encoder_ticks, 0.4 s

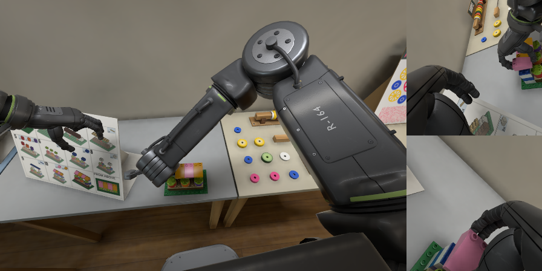R joints 107 -1 -122 116 59 -75 132, 409 56 109, 0 0 -100, 100 -9 0, 44, tips 13 7 104, 20 64 105, 6 63 105, -9 35 48, -18 34 44. L joints 133 77 -125 122 114 -56 -21, 424 238 268, 0 0 -100, -50 87 0, 54, tips 12 -6 104, 20 -73 105, 6 -73 105, -8 -34 55, -18 -33 50. Torso joints 672. Base. Head -10 50. Camera 129 -11 587, 63 -11 -77, -17 -98 0
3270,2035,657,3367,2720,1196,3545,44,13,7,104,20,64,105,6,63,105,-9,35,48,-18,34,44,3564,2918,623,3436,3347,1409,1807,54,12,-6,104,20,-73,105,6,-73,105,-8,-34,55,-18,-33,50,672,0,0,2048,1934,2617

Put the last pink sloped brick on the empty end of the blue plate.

3227,2031,639,3353,2680,1190,3551,29,13,16,104,20,61,105,6,60,104,-9,35,49,-18,34,44,3565,2919,623,3436,3347,1409,1807,54,12,-6,104,20,-73,105,6,-73,105,-8,-34,55,-18,-33,50,672,0,0,2048,1934,2617
